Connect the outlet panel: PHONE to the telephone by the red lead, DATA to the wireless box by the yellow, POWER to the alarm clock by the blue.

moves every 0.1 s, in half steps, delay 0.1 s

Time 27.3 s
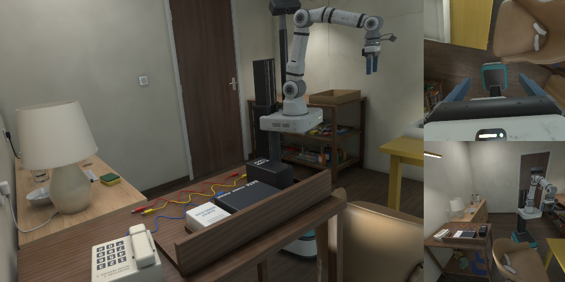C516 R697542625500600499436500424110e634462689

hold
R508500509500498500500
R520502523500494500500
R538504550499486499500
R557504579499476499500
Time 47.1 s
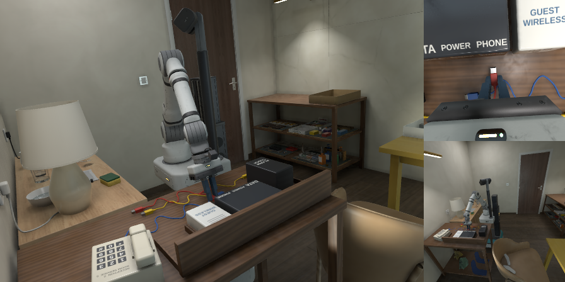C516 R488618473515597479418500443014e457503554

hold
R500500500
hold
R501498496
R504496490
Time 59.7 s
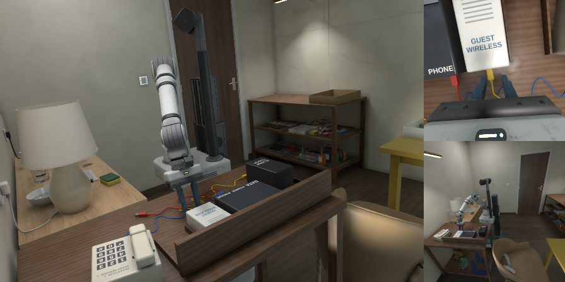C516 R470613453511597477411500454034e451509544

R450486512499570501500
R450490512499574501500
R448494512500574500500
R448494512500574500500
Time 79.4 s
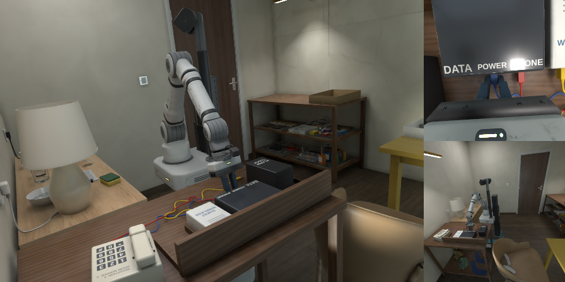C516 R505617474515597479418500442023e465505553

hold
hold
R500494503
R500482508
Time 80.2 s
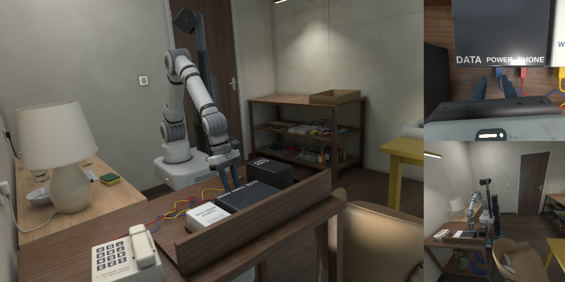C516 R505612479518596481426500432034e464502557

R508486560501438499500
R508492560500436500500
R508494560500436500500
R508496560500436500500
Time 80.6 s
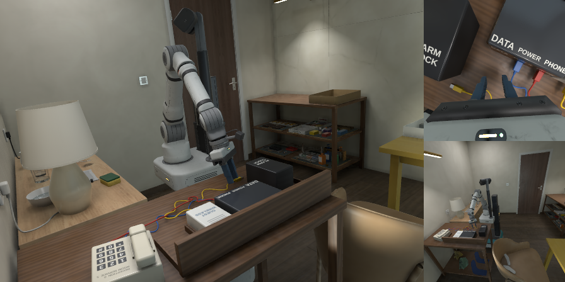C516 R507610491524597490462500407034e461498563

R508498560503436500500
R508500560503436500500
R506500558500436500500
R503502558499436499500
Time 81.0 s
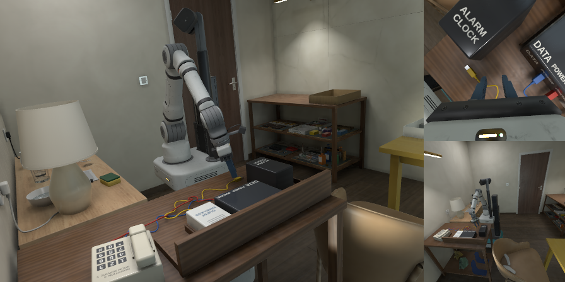C516 R509609503526597502507501400034e461496567

R504506555500438500500
R504508547501444499500
R501510538501456499500
R501510527500472500500
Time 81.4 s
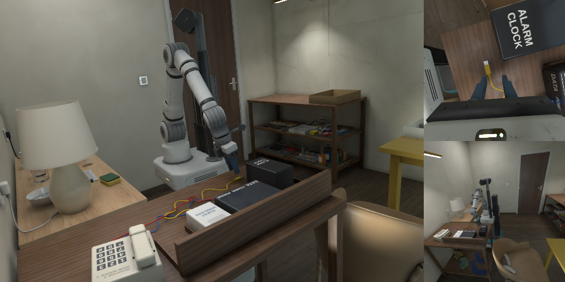C516 R509611514523597512547500411034e462495569

R501510516500486500500
R501506507
hold
hold
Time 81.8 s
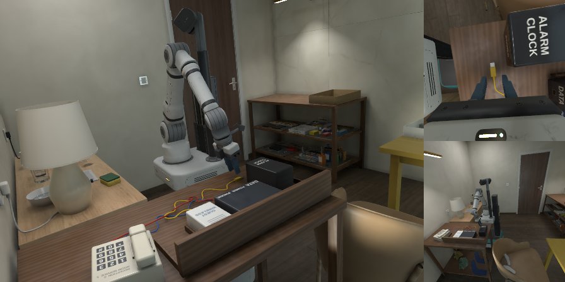C516 R510612517522596515555500416034e462495569

hold
R504514504500498500500
R508528509
R511542511499498501500
R507544510
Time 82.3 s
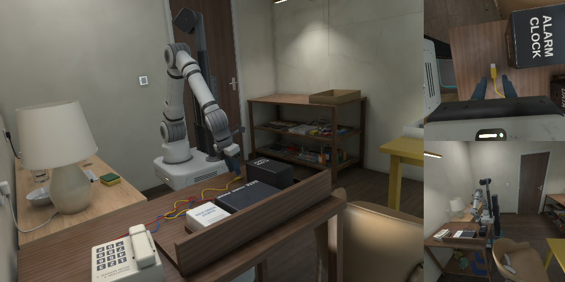C516 R510615518522596515555500417034e463496568

R503536506
R501524501
R500512500
hold
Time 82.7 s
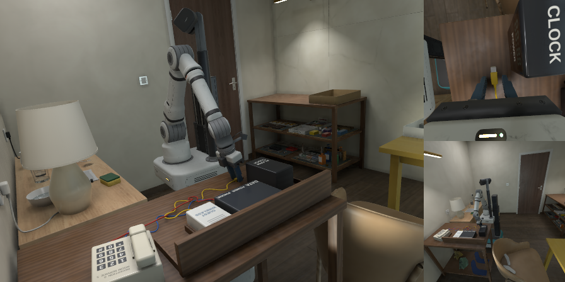C516 R511622519521597514556500417034e466499565

hold
hold
R500500500500500500466
hold
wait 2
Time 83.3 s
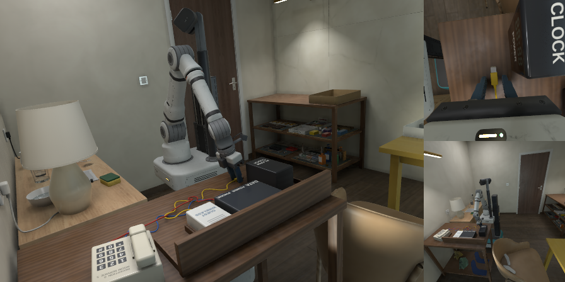C516 R511623519521597514556500417030e466499565

hold
hold
hold
hold
R500490500
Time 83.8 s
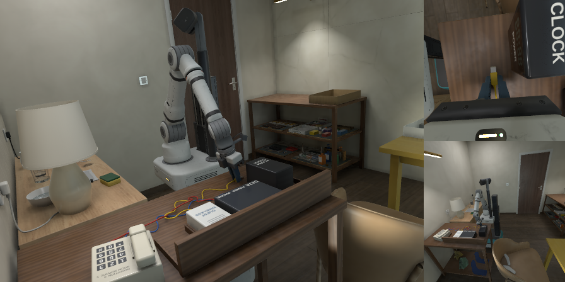C516 R511623519521597514556500417014e466499565

R499474501
R494458497500510500500
R487450493500530500500
R486456486500550500500
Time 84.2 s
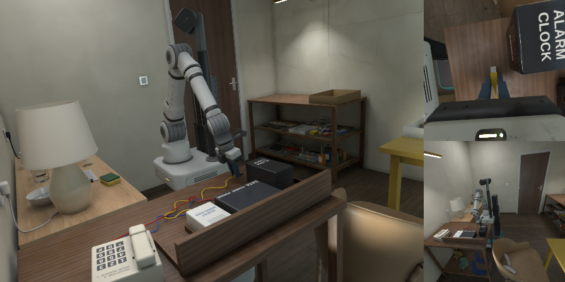C516 R511617519522597513552500414014e465497567

R486470483500560500500
R489484477501566501500
R490494473501566501500
R492498469500566500500
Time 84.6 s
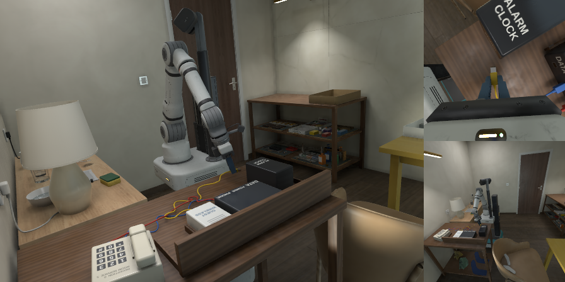C516 R508612515525597503511501401014e460493573

R495502466499566501500
R498504460499568501500
R502506456499568501500
R506510452500568500500
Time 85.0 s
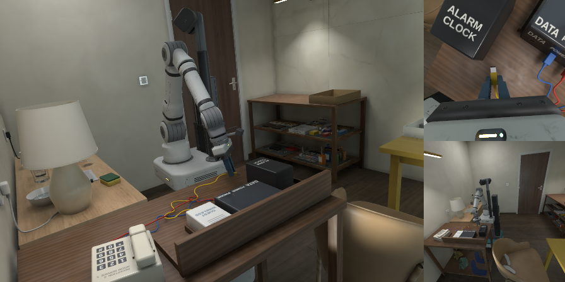C516 R507612507524597491465500406014e460493573

R509512449500566500500
R513516442500562500500
R518518441500556500500
R519520448500542500500
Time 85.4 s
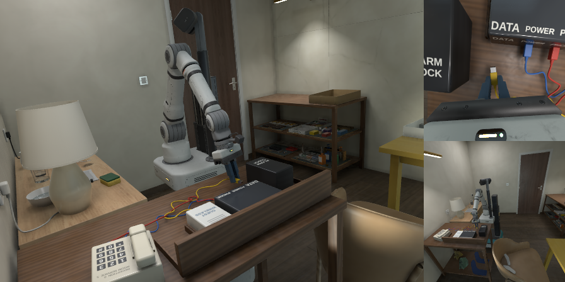C516 R509615496518597482427500431014e463496568

R519516462
R512510478
R506504492
R501500499
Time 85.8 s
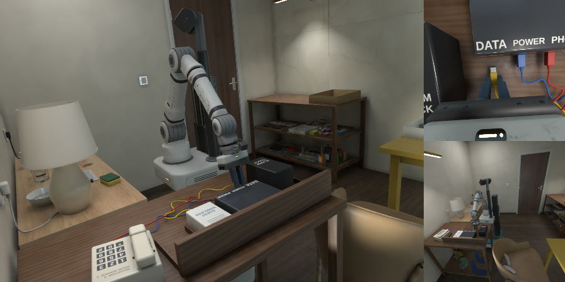C516 R512618489515597480419500442014e468501562

hold
hold
R503500492497502500500
R507500485
R512500480
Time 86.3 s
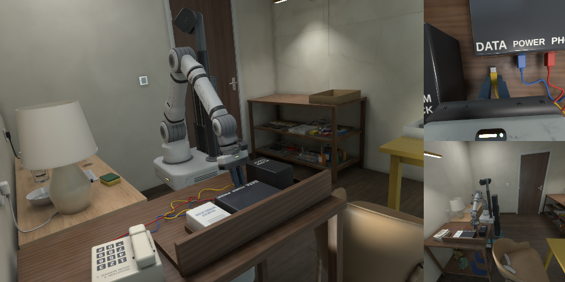C516 R513618489515597479419500442014e468501561

R512500483
R510498485
R510500487
R509500489
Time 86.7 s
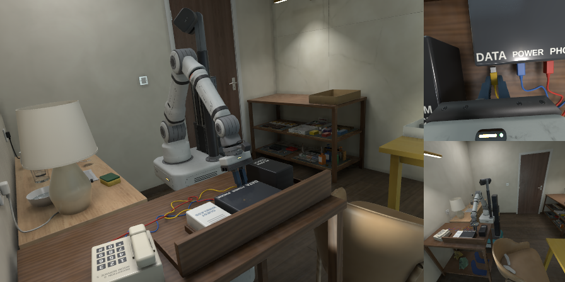C516 R515618485515597478418500442014e469503559

R509500489
R510498487
R513498485
R512498483
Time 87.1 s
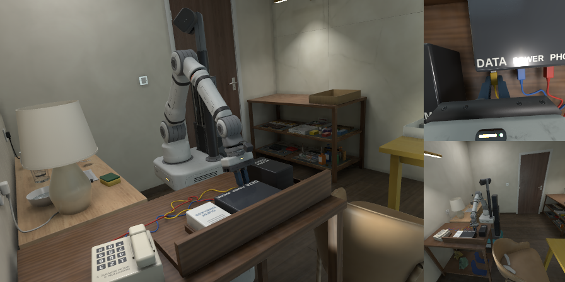C516 R516618483514597479418500442014e470504558

R513498482
R512498483
hold
hold
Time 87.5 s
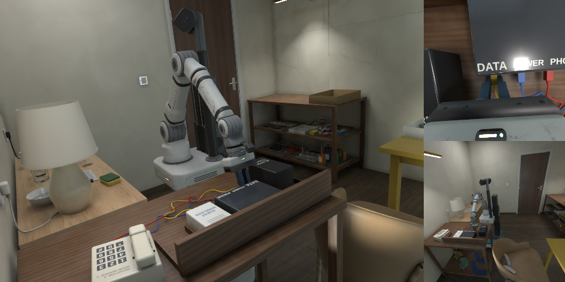C516 R517618482514597480418500442014e471505557

R503498494
R500500500
R499500501
hold
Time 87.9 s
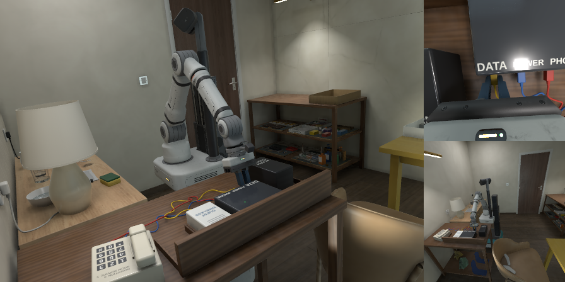C516 R517618482515597479418500442014e471505557

hold
R497498503500500500520
hold
hold
hold
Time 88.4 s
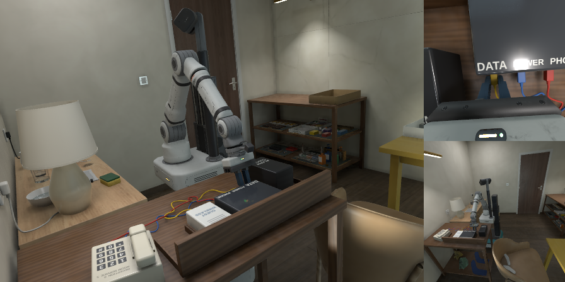C516 R517618482515596478418500442020e471504557

R500500500
hold
R499492499
R492478494
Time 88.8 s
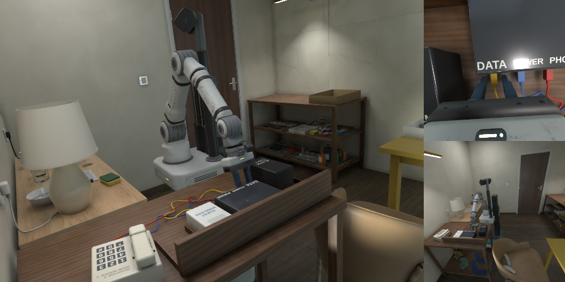C516 R517618483515596478418500442034e471504558

R469464485500508500500
R434458475500518500500
R401462465500530500500
R386472457500540500500
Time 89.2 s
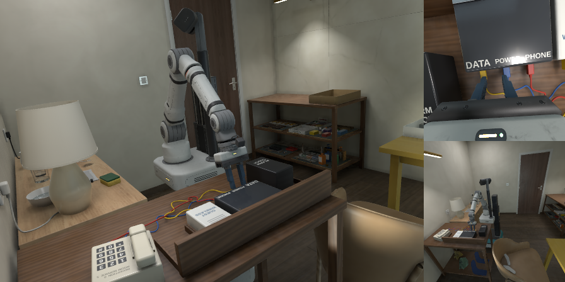C516 R508611479513596477414500449034e466502559

R382482453500546500500
R380488449500548500500
R380492446500548500500
R382496445500548503500
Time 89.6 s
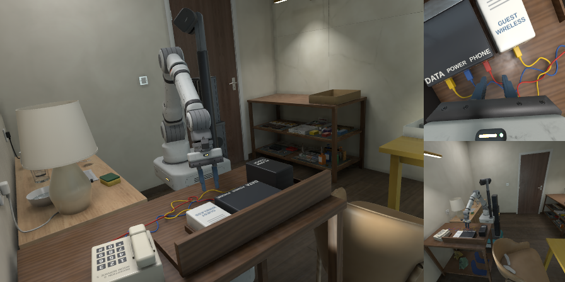C516 R483607469506596474402501479034e457500558

R385500445500550503500
R385502445500550500500
R385504442500550500500
R385504439499550501500
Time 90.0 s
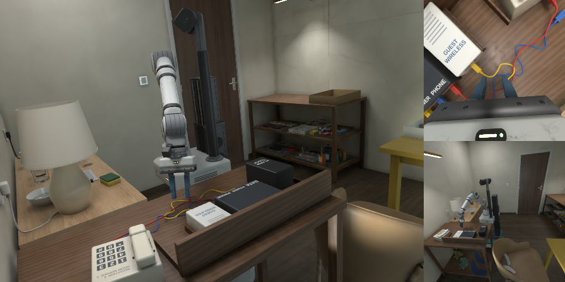C516 R460607458497597474401501514034e450502552

R388506436499552501500
R388506436500552500500
R389508435500552500500
R391512434500552503500
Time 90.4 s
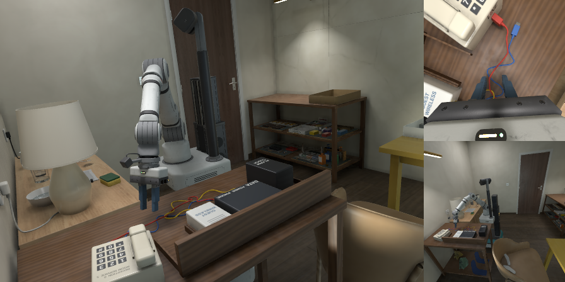C516 R436608445488597477412501548034e442509543

R400514435500552503500
R412514441500548500500
R431514452499536501500
R455512468499520501500
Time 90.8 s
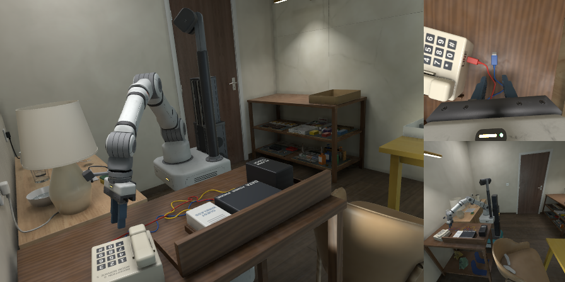C516 R417611433481597483435500576034e435522531

R479510484
R493504493
hold
hold
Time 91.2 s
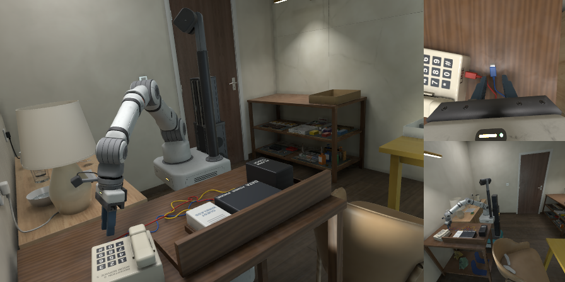C516 R412612429480597484439500579034e432528527

hold
hold
R496502496501500499488
R489504491503500494500
R485512487507500490500
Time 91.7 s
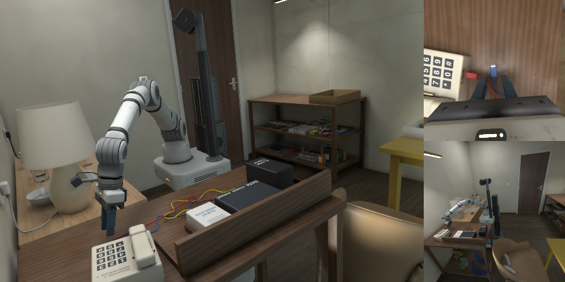C516 R412612429480597484439500579031e432528526

R485518487511500486500
R492526491
R496532496504500496500
R501530501
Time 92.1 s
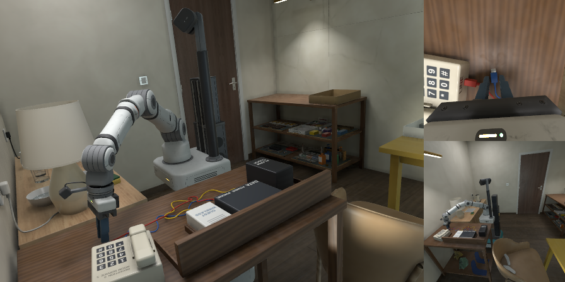C516 R409617427487599490439500579022e428536522

R501528501
R501522501
R501512501
R501506501
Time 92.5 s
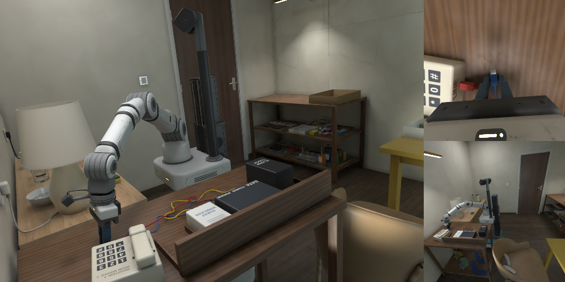C516 R409622427487599490439500579022e428538521

hold
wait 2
R500502500500500500478
hold
hold
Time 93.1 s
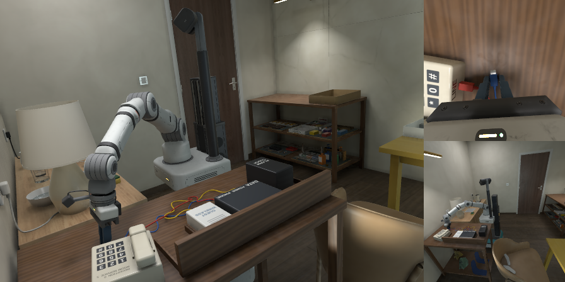C516 R409622427487599490439500579022e428538521

hold
R497494506
R493482515
R490462538500498500500
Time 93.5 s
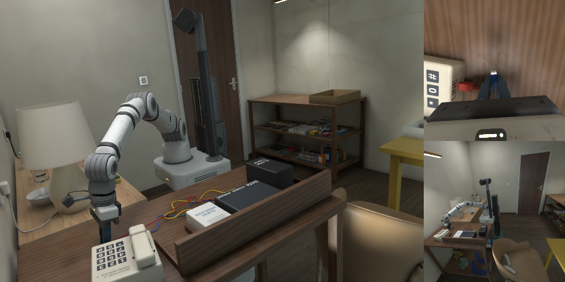C516 R409622427487599490439500579016e428538521

R492442566500494500500
R500432592500484500500
R513434605500472500500
R525444609499464501500
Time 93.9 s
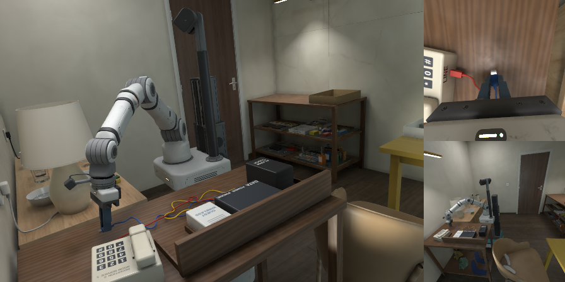C516 R408612439488599489435500576016e428522531

R538452611496460504500
R547458611493458507500
R555464608490458507500
R561472605489458506500
